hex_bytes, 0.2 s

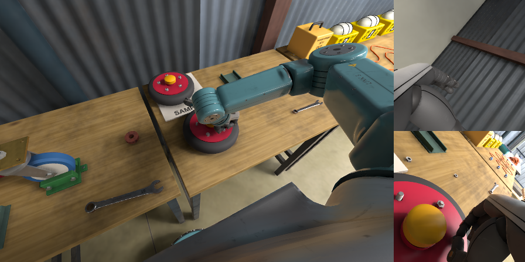R 100 477 353, -1 100 0, 80 1 60, 0, tips 18 39 104, 19 55 106, 6 44 73. L -552 -97 72, -35 -2 94, 90 26 34, 96, tips 15 12 123, 21 -106 124, 4 -106 125. Base. Head -25 54. Camera 534, 0 81 59, 100 0 0

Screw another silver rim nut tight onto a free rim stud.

8008008007FA7F7846E787FE7B880D7FD8428078017FD817800800800800800800000800800800800800800800800800800800800800800
